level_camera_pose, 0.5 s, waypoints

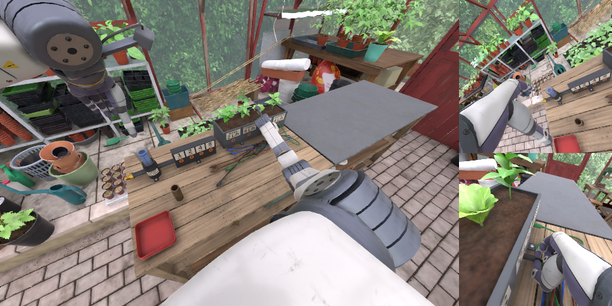R 226 620 744, -16 90 40, 93 0 37, 0, tips 14 40 105, 18 56 109, 7 45 63, -10 43 56, -22 42 51. L -258 222 316, 0 100 0, 63 0 -77, 96, tips 15 12 123, 21 -106 124, 4 -106 125, -13 -107 122, -28 -104 102. Base. Camera 1452, 0 73 68, 100 0 0
R557655436484590540593500537000t500500500i500500500m500500500r500500500l500500500 L435555329500600500563500423096t500500500i500500500m500500500r500500500l500500500 B500500500

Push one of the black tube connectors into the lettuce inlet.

R557655435483590540592500538000t505508496i503487493m500499500 L435556330500600500563500423096 B500500501
